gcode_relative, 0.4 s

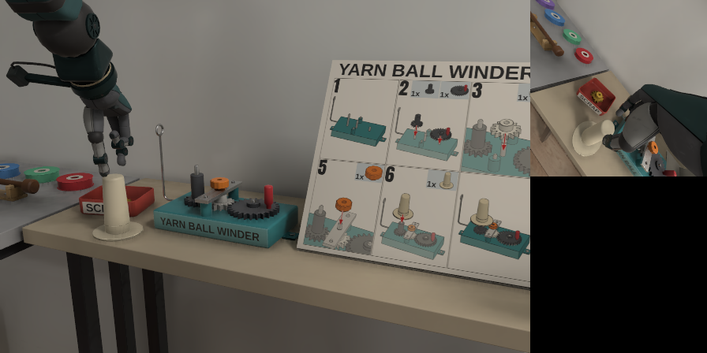R 598 31 857, 0 0 -100, 100 3 0, 27, tips 15 18 124, 15 76 125, 6 43 74. Base. Camera -150 -388 1062, 94 22 -27, 22 -97 -2

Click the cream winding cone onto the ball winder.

G91 G1 X0.2 Y-0.3 Z-16.8 A0.0 B0.0 C0.0 S26.8
